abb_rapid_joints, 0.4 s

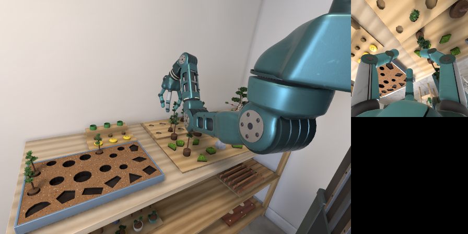R joints 41 62 86 25 -110 160, 527 -323 200, 3 0 -100, -100 7 -3, 56, tips 0 -36 153, 31 18 153, -31 18 152. Torso joints 583. Base. Camera 94 365 477, 46 -81 -37, -84 -53 10
MoveAbsJ [40.7,61.8,85.6,25.3,-110.1,160.2], vmax, fine, tool0;
g_MoveTo 55.6;
Set_thumb [0.0,-36.3,152.7];
Set_index [31.1,18.0,152.7];
Set_middle [-31.3,18.1,152.3];
Set_torso [583.0];
Set_base [0.0,0.0,0.0];

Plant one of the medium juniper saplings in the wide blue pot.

MoveAbsJ [44.7,61.5,84.0,23.1,-109.5,159.3], vmax, fine, tool0;
g_MoveTo 55.3;
Set_thumb [0.0,-36.4,152.7];
Set_index [30.8,17.3,152.7];
Set_middle [-30.7,17.7,153.1];
